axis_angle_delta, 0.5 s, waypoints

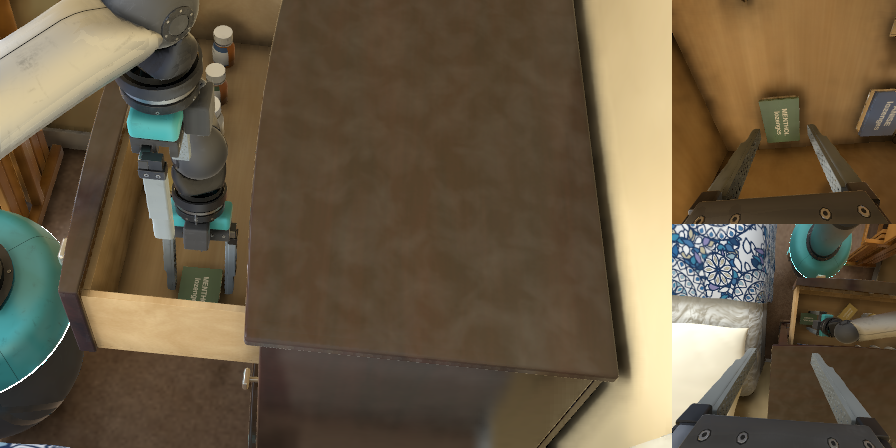R 426 -179 450, 0 0 -100, 0 100 0, 80. L 415 -54 49, 1 -26 -96, 100 3 0, 68. Camera 555 -644 1112, 3 56 -83, 99 7 9

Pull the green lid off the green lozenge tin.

right position: 0.0 0.0 0.0
left position: -0.1 0.1 -2.3; rotation: -0.41 0.63 0.65 0.1; gripper: 2.8
